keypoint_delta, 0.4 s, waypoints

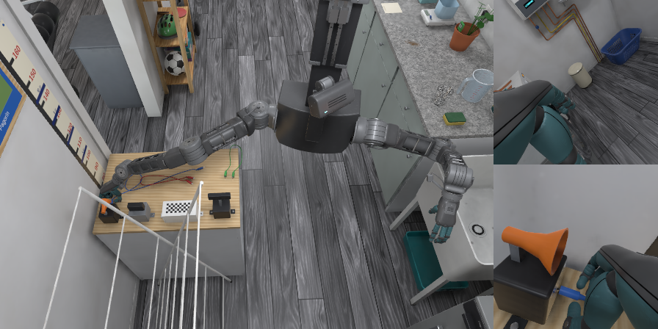R -692 1496 783, -1 94 -33, -100 0 2, 12, tips 17 28 106, 17 66 108, 6 44 72, -10 40 65. L 672 1239 536, 0 100 0, 22 0 98, 96, tips 15 12 123, 21 -106 124, 4 -106 125, -13 -107 122. Base. Camera 1524, -2 83 55, 100 2 0

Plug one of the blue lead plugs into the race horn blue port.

R497500512496501505513501502t501505500i501491500m500500502r500500501 L500500500 B500500500
